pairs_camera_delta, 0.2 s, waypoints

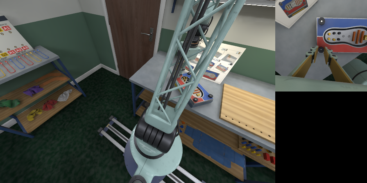R 337 -150 775, 0 63 77, 14 77 -63, 27. Base. Camera 595, 0 -63 -77

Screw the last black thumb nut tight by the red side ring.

position x=+1 y=+0 z=+1 rotation rx=+0.0 ry=+34.2 rz=+41.8 grip=-27 | base forward=+0 left=+0 turn_left=+0.0
